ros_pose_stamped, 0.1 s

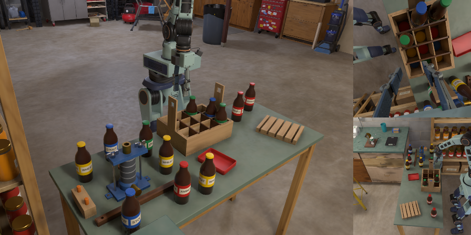R 328 -248 233, 0 0 -100, 99 -13 0, 58. Base. Camera 1167 -1156 779, -60 63 -49, 71 70 5
pose: {position: {x: 0.3280, y: -0.2477, z: 0.2335}, orientation: {x: -0.752, y: -0.659, z: -0.001, w: 0.001}}
gripper: {position: 0.0576}
base: {forward: 0.0000, left: 0.0000, turn_left: 0.000}

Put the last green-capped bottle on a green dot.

pose: {position: {x: 0.3283, y: -0.2474, z: 0.2333}, orientation: {x: -0.752, y: -0.659, z: 0.000, w: 0.001}}
base: {forward: -0.0204, left: -0.0337, turn_left: 0.000}
